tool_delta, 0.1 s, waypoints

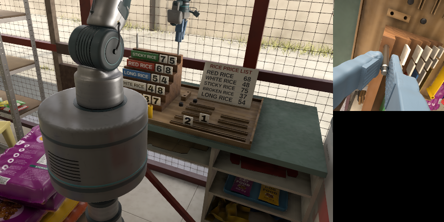R 75 285 1360, -5 100 1, -39 -1 -92, 10. Base. Camera 594, 2 45 89, 100 -5 0

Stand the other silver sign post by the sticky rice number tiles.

R500501505501500501496 B500500500
